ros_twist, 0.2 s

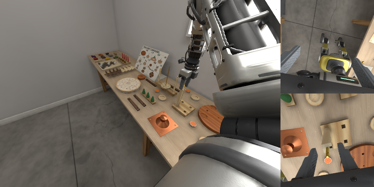R 351 -557 1025, 0 0 -100, -1 -100 0, 44. L 306 152 1407, 0 0 -100, 0 -100 0, 110. Base. Head -35 40. Camera 110 -49 1372, 63 -44 -64, -57 -82 0

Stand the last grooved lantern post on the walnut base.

right_twist: {linear: {x: -0.006, y: 0.001, z: -0.117}, angular: {x: 0.00, y: 0.00, z: 0.00}}
right_gripper: {position: 0.044}
left_twist: {linear: {x: 0.000, y: 0.000, z: 0.000}, angular: {x: 0.00, y: 0.00, z: 0.00}}
left_gripper: {position: 0.110}
cmd_vel: {linear: {x: 0.000, y: 0.000}, angular: {z: 0.00}}
head: {pan: 0.00, tilt: 0.00}
